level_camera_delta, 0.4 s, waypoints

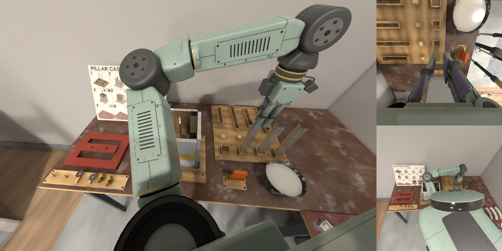R 246 298 307, -1 100 0, -8 -1 -100, 18. Base. Head -17 47. Camera 529, 0 73 68, 100 0 0

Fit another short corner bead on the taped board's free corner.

R508502502501500499500 B500500500
